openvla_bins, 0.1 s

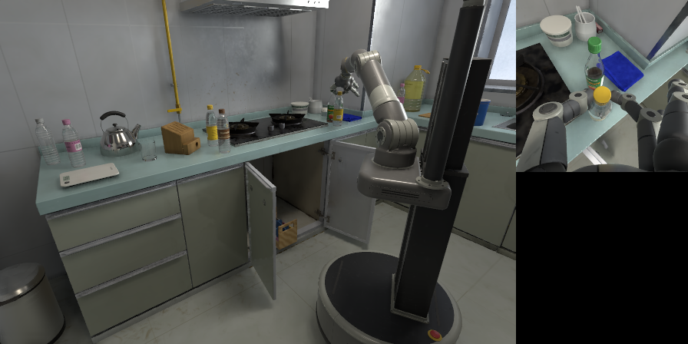R 545 -529 1866, 9 29 95, 100 -3 -8, 23, tips 0 -25 175, 30 113 166, 0 22 177, -30 112 167. Base. Camera 1290, -3 -92 -39

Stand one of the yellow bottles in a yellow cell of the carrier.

128 125 126 128 128 128 14 128 128 128 128 127 128 128 128 128 128 127 128 128 128 128
